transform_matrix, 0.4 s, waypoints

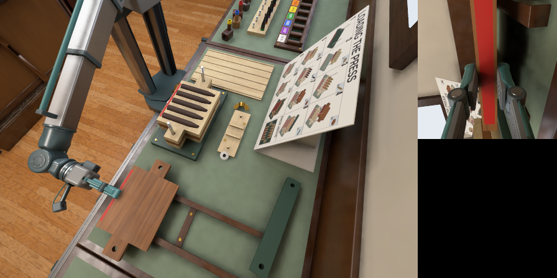R 611 -713 48, 97 22 -13, -13 -2 -99, 19. Base. Camera 901 -627 580, -30 34 -89, 81 59 -4
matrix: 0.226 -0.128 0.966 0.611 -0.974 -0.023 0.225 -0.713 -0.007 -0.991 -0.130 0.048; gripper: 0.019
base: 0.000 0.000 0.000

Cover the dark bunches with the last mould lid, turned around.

matrix: 0.226 -0.090 0.970 0.608 -0.974 -0.018 0.225 -0.698 -0.003 -0.996 -0.091 0.145; gripper: 0.000
